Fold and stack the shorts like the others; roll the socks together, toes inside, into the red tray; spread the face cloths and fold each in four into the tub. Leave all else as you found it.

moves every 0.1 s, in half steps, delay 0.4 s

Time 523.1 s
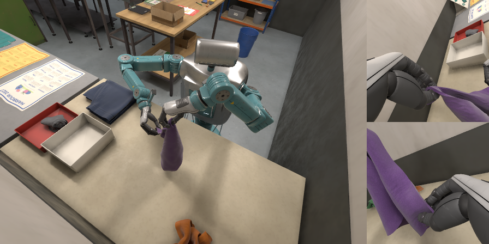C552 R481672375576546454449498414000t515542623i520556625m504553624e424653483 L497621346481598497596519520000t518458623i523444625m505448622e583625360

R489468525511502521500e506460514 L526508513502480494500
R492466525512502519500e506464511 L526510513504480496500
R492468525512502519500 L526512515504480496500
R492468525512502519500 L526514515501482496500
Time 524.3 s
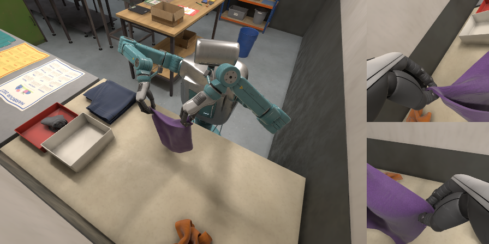C552 R474654391549581467447497415000t515542623i520556625m504553625e427632490 L514628355492600495581510558000t517458623i523444625m504448623e597623359

R508480518517500520500e523458486 L524520524504486496500
R508480518517500520500e523460486 L523520526505486497500
R510482519517500520500e522466482 L521520524505486497500
R511484518518500519500e520472475 L521520524504486496500e515486508
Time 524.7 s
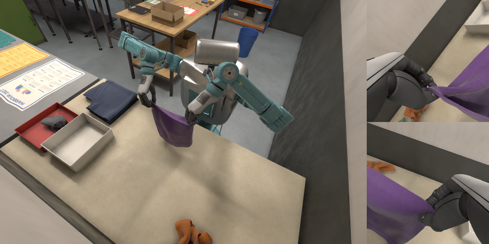C552 R474649395534591476446498416000t515542623i520556625m504553625e430625488 L519632360496600496572506569000t517458623i523444625m504447623e599622359

R511486518517500520500e518480471 L521520524505486494500e519480512
R512488516517500520500 L520520526505486494500e515482510
R511490515517500517500 L517520523504488496500e512484511
R511492512514500515500 L514516520503490497500e513482512
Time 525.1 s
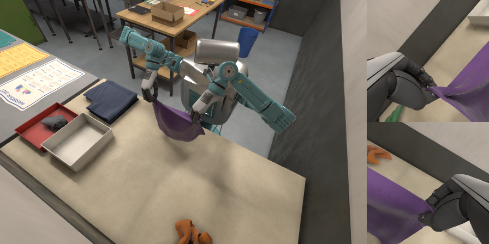C552 R475645400518598489447501415000t515542623i520556625m504554625e436615483 L525637366499600499563501577000t517458623i523444625m504447623e603621360

R508496509509500511500 L509510514504492498500e510486509
R505498507506500508500 L506506508e504494504
L502504504
L501502501
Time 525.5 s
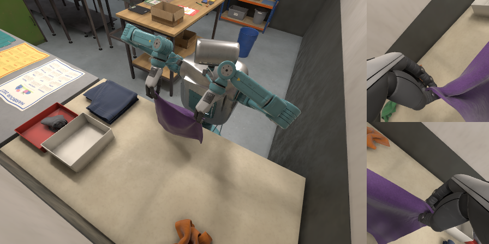C552 R477643404507600500446503416000t515542623i520556625m504554625e439611479 L529641370502600502557498582000t517458623i523444625m504447623e605618362

R500500500
hold
hold
hold
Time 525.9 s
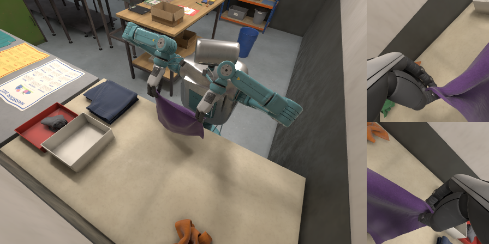C552 R478642405502600503446504416000t515542623i520556625m504554625e442609478 L530642372502600503555496584000t517459623i523444625m504447623e606616363

hold
hold
hold
hold
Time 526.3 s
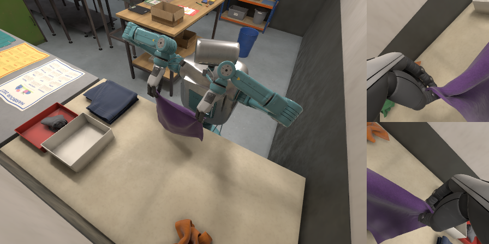C552 R478642405502600503446504416000t515542623i520556625m504554625e442609478 L530642372502600503555496584000t517459623i523444625m504447623e606617363

hold
hold
hold
hold
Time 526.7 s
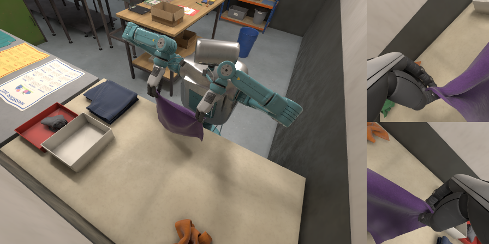C552 R478642405502600503446504416000t515542623i520556625m504554625e442609478 L530642372502600503555496584000t517459623i523444625m504447623e606617363

hold
hold
hold
hold
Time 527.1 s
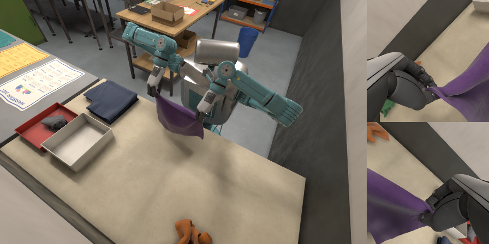C552 R478642405502600503446504416000t515542623i520556625m504554625e442609478 L530642372502600503555496584000t517459623i523444625m504447623e606617363

hold
hold
hold
hold
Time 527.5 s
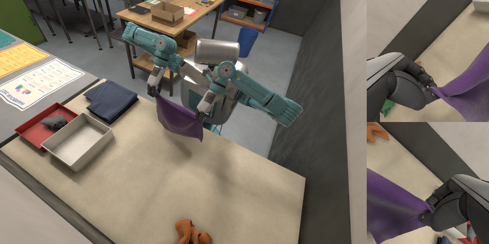C552 R478642405502600503446504416000t515542623i520556625m504554625e442609478 L530642372502600503555496584000t517459623i523444625m504447623e606617363

hold
hold
L500500500499502501500
L500500500499508501500
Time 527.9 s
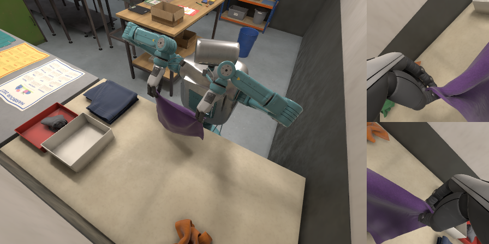C552 R478642405502600503446504416000t515542623i520556625m504554625e442609478 L530642372502600503555496584000t517459623i523444625m504447623e606617363

L500500500499516501500
L501502501500522503500
R500502500 L503502500499528504500
L503500500499532504500
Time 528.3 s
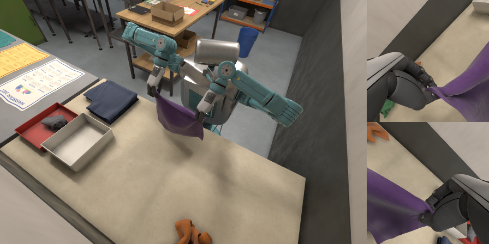C552 R478642405502600503446504416000t515542623i520556625m504554625e442609478 L530642372501600503556497583000t517459623i523444625m504447623e606617363

R500502500 L501502499499534504500
L500502500500534506500
L503502500500534506500
R500502500 L503500500498534506500
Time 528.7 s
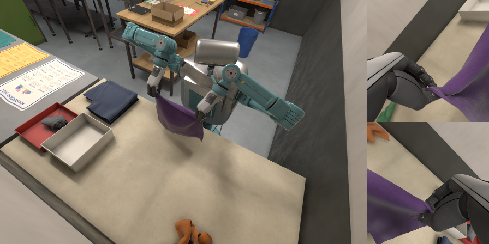C552 R478643405502600503446504416000t515542623i520556625m504554625e442609478 L530643372499600502572499570000t517458623i523444625m504447623e611621361

L501502499498534506500
R500502500501500499500 L500502500499534504500
L501502501499534504500
L503502500500534506500
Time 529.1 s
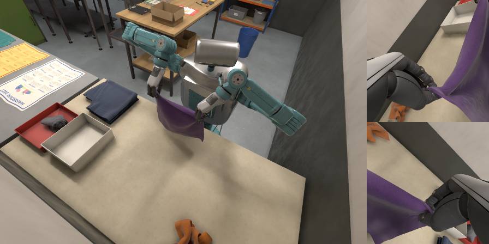C552 R478643405502600503446504416000t515542623i520556625m504554625e442609478 L530643372496600502585502552000t517458623i523444625m504448623e614626359

L501500499500534506500e515518498
R500502500 L501502499499534504500
L503502500499534504500
L501502501499534504500
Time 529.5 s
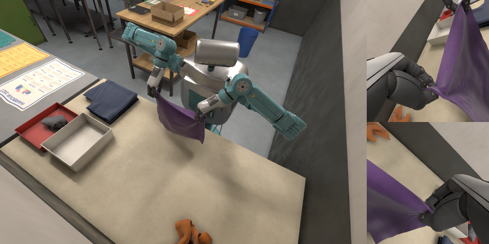C552 R478643405503600504446505416000t515542623i520556625m504554625e442609478 L530643372492600502596507526000t517458623i523444625m504448623e618633357

R500502500 L500500500498534506500
L501502499498534506500
L501502499499536504500
L501502499499536504500
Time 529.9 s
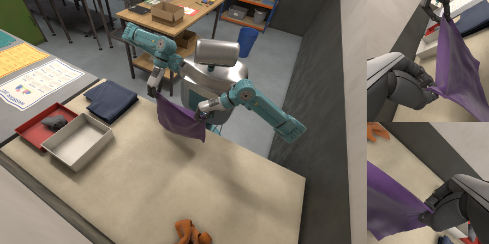C552 R478644405503600504446505416000t515542623i520556625m504554625e442609478 L531644372490599503599510504000t517458623i523444625m505448623e619635357

R500502500 L501502501499534504500
L503502500499532504500
L501502499499530504500
L501502499500528503500
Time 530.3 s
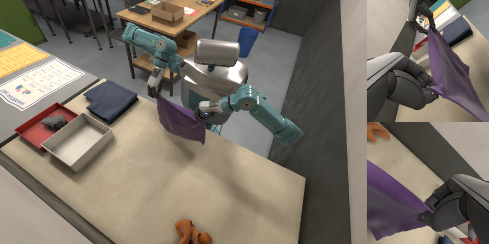C552 R478644405503600504446505416000t515542623i520556625m504554625e441609478 L531644372487599505597514479000t518458623i523444625m505448622e618640355

R499500501 L500500500499520501500
L501500499499512501500
R499500501
hold
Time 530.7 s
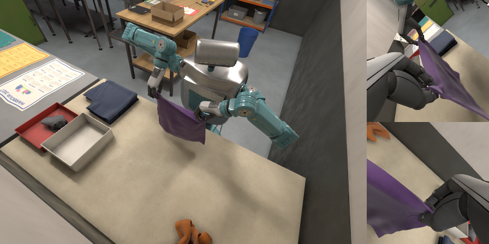C552 R478644405503600504446505416000t515542623i520556625m504554625e441609477 L531644372485599507589517457000t518458623i523443625m505448622e615643354

hold
hold
hold
hold
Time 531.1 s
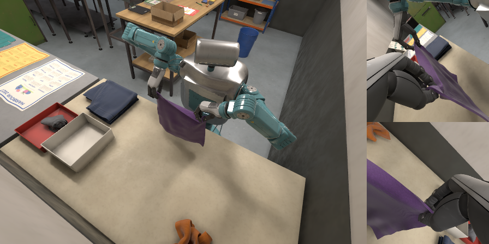C552 R478644405503600504446505416000t515542623i520556625m504554625e441609478 L531644372485598508585518450000t518458623i523443625m505448622e613644353

hold
hold
hold
hold
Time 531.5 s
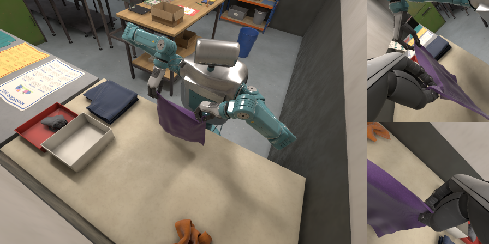C552 R478644405503600504446505416000t515542623i520556625m504554625e441609478 L531644372485598508585518450000t518458623i523443625m505448622e613644353

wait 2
L500502500
R500502500 L500506500
R500504500503500500500 L500512500
R499508499 L499518501500500497500
